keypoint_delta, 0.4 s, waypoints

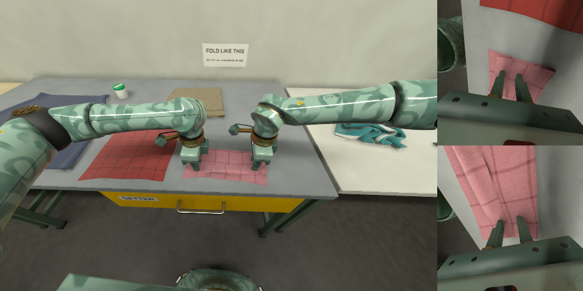R 125 420 288, 0 100 0, 8 0 100, 28. L -74 420 284, 0 100 0, 8 0 100, 23. Base. Head 6 49. Camera 1275, 0 75 66, 100 0 0

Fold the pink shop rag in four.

R499501492500500490501500511 L500502495500499507498499492 B500500500
